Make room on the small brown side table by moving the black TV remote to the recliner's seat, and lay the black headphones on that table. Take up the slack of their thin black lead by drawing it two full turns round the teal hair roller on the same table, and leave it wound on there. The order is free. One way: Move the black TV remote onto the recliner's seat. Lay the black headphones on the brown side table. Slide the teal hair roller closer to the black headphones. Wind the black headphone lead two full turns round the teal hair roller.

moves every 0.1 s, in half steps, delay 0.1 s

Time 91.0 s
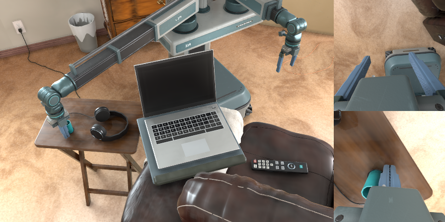C548 R375778470500600500435500424000e393715488 L636778570500600500412500452080e624715591

R530496497500424500500
R528496501498424500500
R530496505500424500500
R529496509500424500500
R529496511500424500500
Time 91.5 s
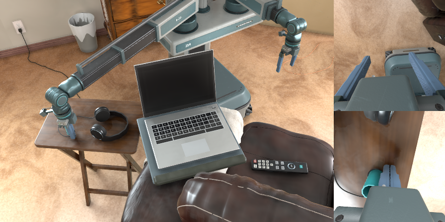C548 R383778470500600500501500400000e400715489 L636778570500600500412500452080e624715591

R527496515500426500500
R522496518500430500500
R516496518500440500500
R513496515500456500500
R509496511500470500500
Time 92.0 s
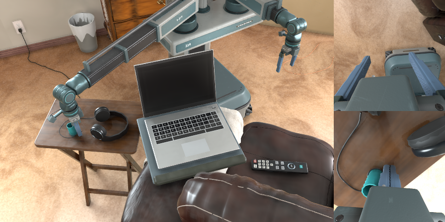C548 R388778474500600500556500417000e406715493 L636778570500600500412500452080e624715591

R503496506500484500500
hold
hold
hold
hold
R502496496498514500500
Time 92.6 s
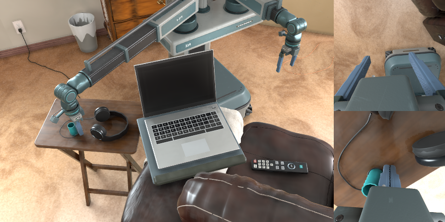C548 R389778475500600501562501421000e406715493 L636778570500600500412500452080e624715591

R501496490498532500500
R498496484500552500500
R494496477500568500500
R490496477500574500500
R486496479500576500500
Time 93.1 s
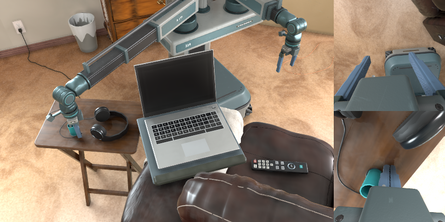C548 R387778470500600500516500401000e404715489 L636778570500600500412500452080e624715591

R482496482500576500500
R477496484500576500500
R475496488500576500500
R473496493500576500500
R472496497498576500500
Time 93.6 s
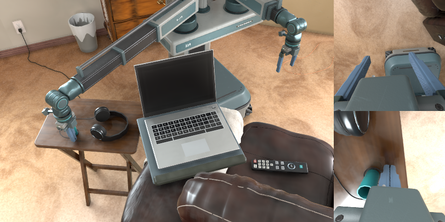C548 R381778466500600501447501415000e398715484 L636778570500600500412500452080e624715591

R470496501498576500500
R469496507500576500500
R471496511500576500500
R474496516500576500500
R476496520500576500500
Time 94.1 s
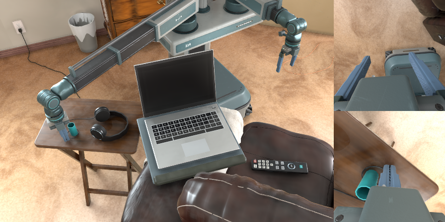C548 R373778467500600500405500470000e391715486 L636778570500600500412500452080e624715591

R478496522500570500500
R484496521500560500500
R490496517500544500500
R495496512500530500500
R497496508
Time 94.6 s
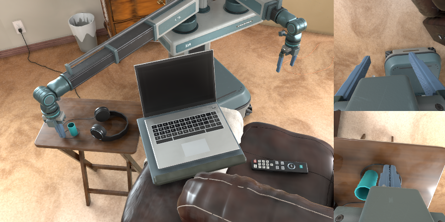C548 R369778472500600500402500519000e387715490 L636778570500600500412500452080e624715591

R500496504500504500500
R500496502
hold
R500496500500500502512
hold
R502496502500500500500
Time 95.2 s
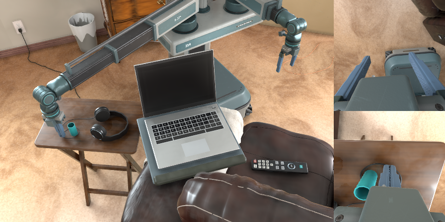C548 R369778472500600500402500521000e387715490 L636778570500600500412500452080e624715591

R502496502
hold
hold
hold
hold
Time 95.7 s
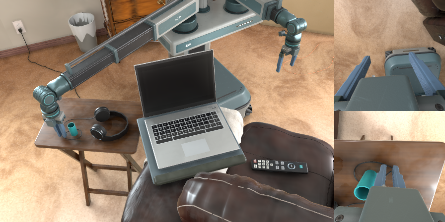C548 R369778472500600500402500521012e387715490 L636778570500600500412500452080e624715591

R500490502 L500494502
R500478502e500482500 L500480502e500482500
R500464502e500468500 L502466502e500468500
R502460500e500464498 L502462502e500464500
R502468500e500472498 L500470500e500472500
L500486500
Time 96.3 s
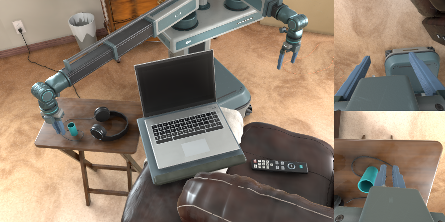C548 R369772472500600500402500521012e387708490 L636772570500600500412500452080e624708591

R500494502
hold
L502498502
hold
R502496500500504500500
R506496497500522500500
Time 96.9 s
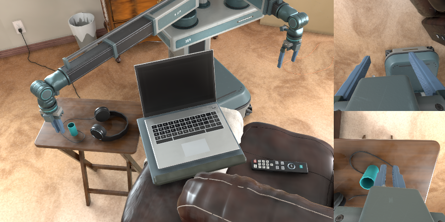C548 R369771472500600500402500521012e387708490 L636771570500600500412500452080e624708591

R509496491500544500500
R513496485500572500500
R518496480500594500500
R522496478500604500500
R522496478500606500500
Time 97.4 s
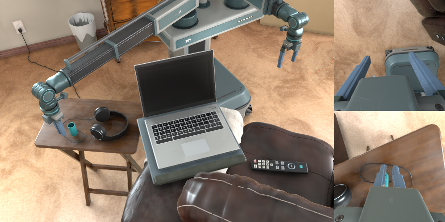C548 R372771468500600500432500573012e390708486 L636771570500600500412500452080e624708591

R520496478500606500500
R520496480500606500500
R522496484498608500500
R523496488498608500514
R525496494500606500500
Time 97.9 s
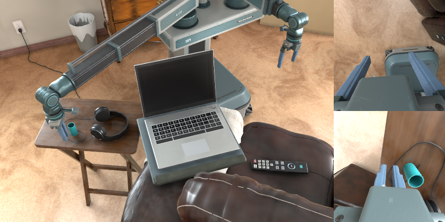C548 R377771463500600500525500597012e395708481 L636771570500600500412500452080e624708591

R524496500500606500500
R524496506500606500500
R525496508500606500500
R527496509500606500500
R525496508500604500500
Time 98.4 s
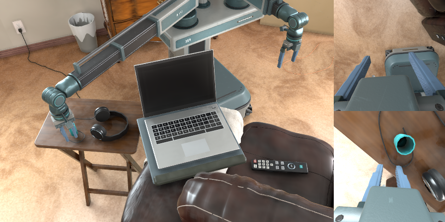C548 R384771463500600500595500533026e401708482 L636771570500600500412500452080e624708591

R523496508500596500500
R519496508500582500500
R514496505500562500500
R510496505500540500500
R506496503500520500500
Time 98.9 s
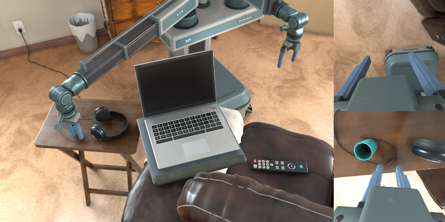C548 R389771464500600500592500460026e405708484 L636771570500600500412500452080e624708591

hold
hold
hold
R500502502 L500504502
R500514502e502518502 L500516502e500518500
R500530502e502532502 L500532500e500532500
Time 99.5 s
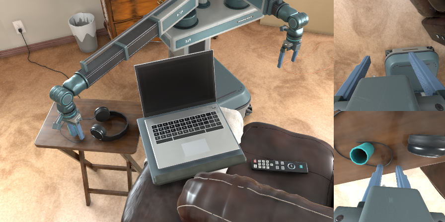C548 R389772464500600501589500455026e406710484 L636772570500600500412500452080e624710591

R502536502e502540502 L502538500e500540500
R502530502e502534502 L502532502e500534500
R500514502e502518502 L502516502e500518500
R500500500
hold
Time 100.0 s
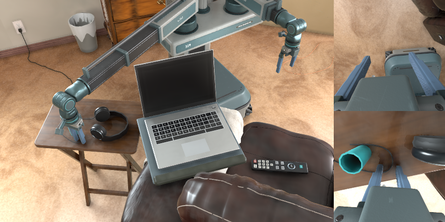C548 R389780464500600501589500455026e406717484 L636779570500600500412500452080e624717591

hold
L500498502
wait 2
R502498502 L500500502
R502500502 L500504502
R500504502 L502506500
R500504502 L502506500
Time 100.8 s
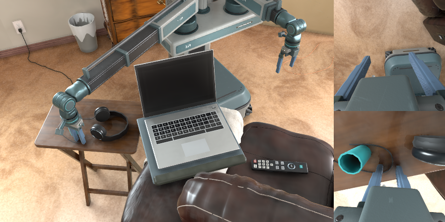C548 R389780464500600501589500455026e406717484 L636780570500600500412500452080e624717591

R500504502 L500506502
R500496502 L500498500
hold
L500496500
hold
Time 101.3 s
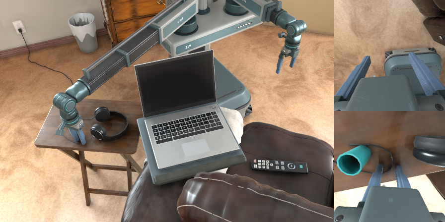C548 R389781464500600500589500455026e406718484 L636780570500600500412500452080e624718591

hold
R500496502500500500474
hold
hold
hold
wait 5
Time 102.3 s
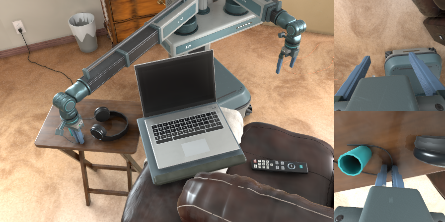C548 R389781465500600500589500455001e405718484 L636780570500600500412500452080e624718591

hold
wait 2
R502494500 L502496500
R502486500e500490498 L502488500e500490500
R502482500e500486500 L500484502e500486500
R502486502e500490500 L500488502e500490500
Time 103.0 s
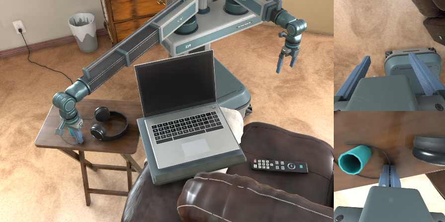C548 R389779464500600501589500455001e406716484 L636779570500600500412500452080e624716591

hold
hold
R500496500
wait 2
R503496508500492502500
R508496517500484504500
R511496529501472508500
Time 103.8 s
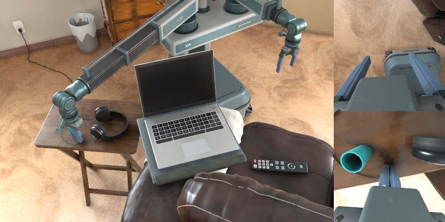C548 R390779466499600501592501460001e407716485 L636778570500600500412500452080e624716591

R511494537503460512500
R508494539504456516500
R505492537504456520500
R501490532502456522500
R497488530500456520500
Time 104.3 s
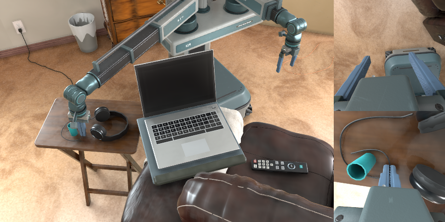C548 R392778475483599500598517499001e418716495 L636778570500600500412500452080e624716591

R493488529498456518500
R491488527496456516500
R490490525497454512500
R488492523497452506500
R486496521498452502500
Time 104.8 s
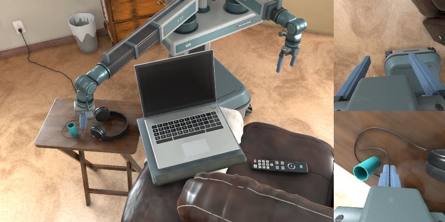C548 R390776481473596490589529535001e422716509 L636778570500600500412500452080e624716591

R486496519500452500500
R487496515500452500500
R485496515500452500500
R485498513500456500500
R485498509502460498500
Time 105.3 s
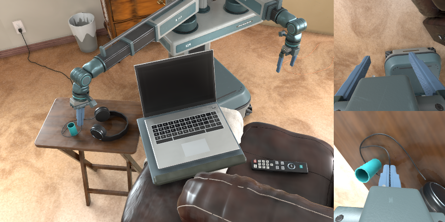C548 R385776486480596478565529570001e415716518 L636778570500600500412500452080e624716591

R489498505502470498500
R492498503500480500500
R498496502500488500500
R500496502
hold
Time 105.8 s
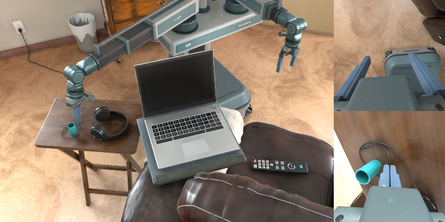C548 R383776487486596476549528583001e411716519 L636778570500600500412500452080e624716591

hold
R502494500500506504500
R504492498499512510500
R508488499498518516500
R508486499496522518500
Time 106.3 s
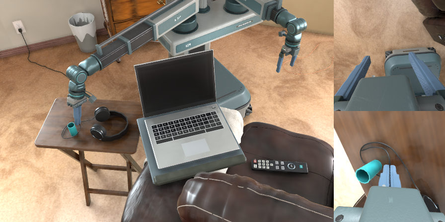C548 R384775486478595477553532578001e416716519 L636778570500600500412500452080e624716591

R508484499496522518500
R506484499498520518500
R504486498501516514500
R504490498499510508500
R502492500500506504500
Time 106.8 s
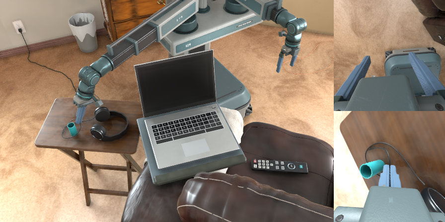C548 R385772486462590480560541569001e426716517 L636778570500600500412500452080e624716591

R502494502500502502500
hold
hold
R498496502500492500500
R494494503498482502500
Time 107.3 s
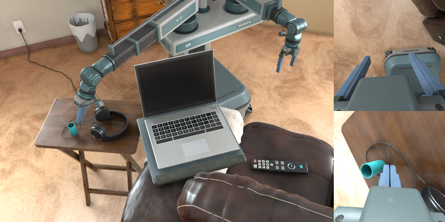C548 R385772486461590480559541569001e426716517 L636778570500600500412500452080e624716591

R490494503498468502500
R488492503498458502500
R486496503498456500500
R486498503500456498500
R486502501504454496500
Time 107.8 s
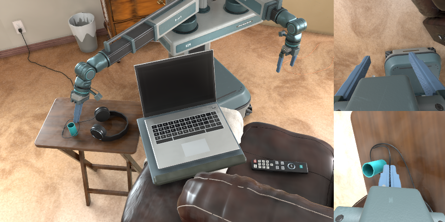C548 R382772486471589466531542585001e418716525 L636778570500600500412500452080e624716591

R486504501506454497500
R488504501507460495500
R490504501507466495500
R492502499506474497500
R494500499504482498500
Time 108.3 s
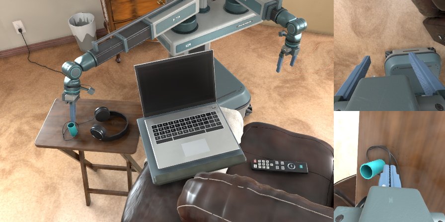C548 R378774486487592464501537593001e406716525 L636778570500600500412500452080e624716591

hold
R500496502500498500500
hold
hold
R498500502504502498500
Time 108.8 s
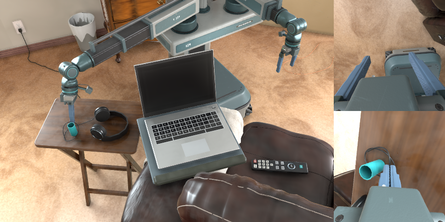C548 R378774486489593464497536593001e405716525 L636778570500600500412500452080e624716591

R493504505510506497500
R487506511513516493500
R483506514513522493500
R480504516513524493500
R481502514509522493500
